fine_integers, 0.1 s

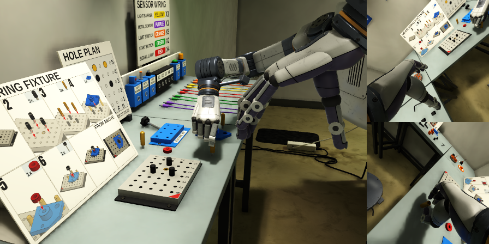R 423 -135 38, 0 0 -100, 21 98 0, 13, tips 17 27 106, 17 67 107, 7 44 74, -10 40 66, -22 39 60. L 397 338 252, 0 0 -100, -87 50 0, 96, tips 15 12 123, 21 -106 124, 4 -106 125, -13 -107 122, -28 -104 102. Base. Camera 574 743 415, -7 -94 -33, -100 8 -1
42318,-13474,3769,-3293,-31208,-11,1334,1735,2696,10645,1727,6696,10742,655,4364,7442,-989,4033,6575,-2152,3921,5985,39733,33808,25243,-15754,27176,-61,9600,1503,1200,12308,2108,-10567,12423,398,-10620,12530,-1253,-10690,12154,-2813,-10437,10222,0,0,0

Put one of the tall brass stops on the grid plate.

42321,-13474,3469,-3295,-31226,-4,1350,1721,2634,10604,1710,6677,10736,654,4370,7458,-1010,4014,6526,-2126,3925,5996,39735,33820,25241,-15754,27175,-63,9600,1502,1197,12309,2112,-10565,12424,398,-10618,12530,-1256,-10691,12154,-2816,-10435,10223,-3,2,0
